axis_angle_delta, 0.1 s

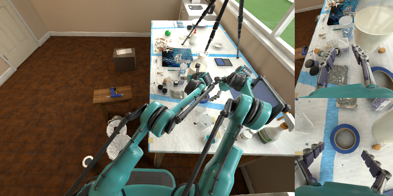R 673 -431 58, 11 41 -91, 97 -26 0, 116. L 775 -269 125, 76 12 -64, 16 -99 0, 54. Camera 51 -2 787, 62 2 -79, 3 -100 0

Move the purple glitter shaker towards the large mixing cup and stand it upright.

right position: 0.3 0.7 -1.5
left position: 1.3 0.2 -1.1; rotation: 0.06 0.05 -1.00 1.0
